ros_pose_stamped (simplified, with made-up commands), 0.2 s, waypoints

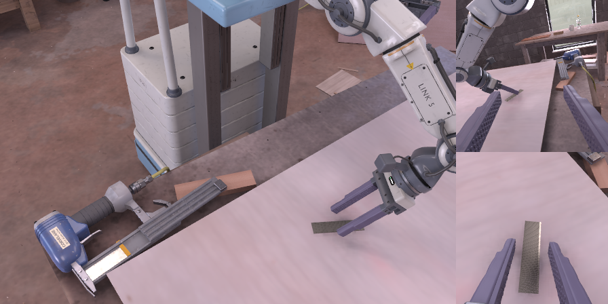R 772 -286 54, -35 -57 -74, -85 52 0, 42. L 550 50 242, 26 -96 -12, -96 -24 -15, 80. Camera 1062 -754 782, -56 39 -73, 58 81 -1
right_pose: {position: {x: 0.7721, y: -0.2862, z: 0.0539}, orientation: {x: 0.456, y: -0.814, z: 0.175, w: 0.314}}
right_gripper: {position: 0.0420}
left_pose: {position: {x: 0.5504, y: 0.0501, z: 0.2418}, orientation: {x: 0.557, y: -0.498, z: 0.557, w: 0.364}}
left_gripper: {position: 0.0800}

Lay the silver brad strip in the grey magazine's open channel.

right_pose: {position: {x: 0.7721, y: -0.2862, z: 0.0487}, orientation: {x: 0.456, y: -0.814, z: 0.175, w: 0.314}}
left_pose: {position: {x: 0.5503, y: 0.0502, z: 0.2418}, orientation: {x: 0.557, y: -0.498, z: 0.557, w: 0.364}}
